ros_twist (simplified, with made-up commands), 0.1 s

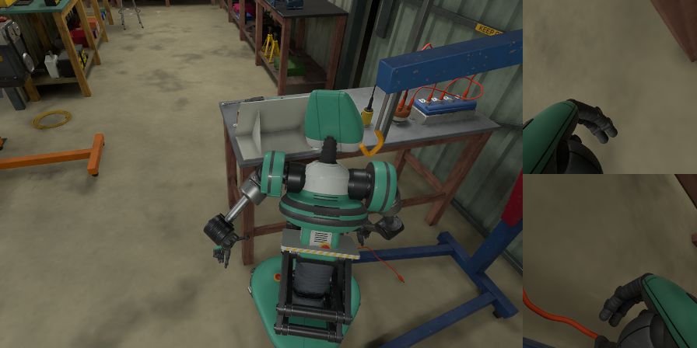R 461 -344 137, -22 -26 -94, 97 4 -24, 17, tips 15 31 123, 23 63 125, 6 64 125, -10 40 65, -21 39 59. L 151 438 211, -51 -1 -86, -70 -58 42, 46, tips 15 -16 124, 24 -78 126, 7 -77 126, -10 -40 66, -21 -39 59. Base. Camera -771 148 1679, 75 8 -66, 13 -99 3

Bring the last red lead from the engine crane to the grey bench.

right_twist: {linear: {x: 0.000, y: 0.000, z: 0.000}, angular: {x: 0.00, y: 0.00, z: 0.00}}
right_gripper: {position: 0.024}
right_thumb: {thumb_x: 0.000, thumb_y: 0.000, thumb_z: 0.000}
right_index: {index_x: 0.000, index_y: 0.000, index_z: 0.000}
right_middle: {middle_x: 0.000, middle_y: 0.000, middle_z: 0.000}
right_ring: {ring_x: 0.000, ring_y: 0.000, ring_z: 0.000}
right_little: {little_x: 0.000, little_y: 0.000, little_z: 0.000}
left_twist: {linear: {x: 0.000, y: 0.000, z: 0.000}, angular: {x: 0.00, y: 0.00, z: 0.00}}
left_gripper: {position: 0.046}
left_thumb: {thumb_x: 0.000, thumb_y: 0.000, thumb_z: 0.000}
left_index: {index_x: 0.000, index_y: 0.000, index_z: 0.000}
left_middle: {middle_x: 0.000, middle_y: 0.000, middle_z: 0.000}
left_ring: {ring_x: 0.000, ring_y: 0.000, ring_z: 0.000}
left_little: {little_x: 0.000, little_y: 0.000, little_z: 0.000}
cmd_vel: {linear: {x: 0.000, y: 0.000}, angular: {z: 0.00}}
